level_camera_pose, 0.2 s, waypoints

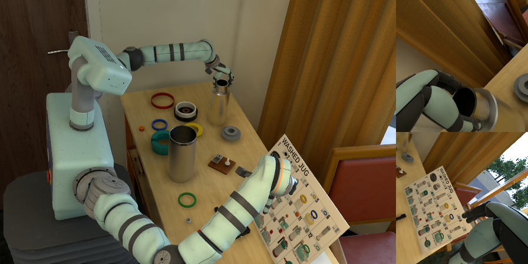R 267 852 710, 0 100 0, 69 0 72, 81, tips 13 -10 103, 18 89 104, 3 90 105. L 184 1087 1530, 0 100 -1, -95 -1 -31, 48, tips 13 -8 105, 17 -69 105, 3 -69 105. Base. Camera 1290, 5 67 74, 100 -7 0
R567713428500600500569500572081t500500500i500500500m500500500 L546772633500600499405499469048t500500500i500500500m500500500 B500500500

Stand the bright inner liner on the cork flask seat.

L546768633500600500405500469033t502470493i500521496m501512497
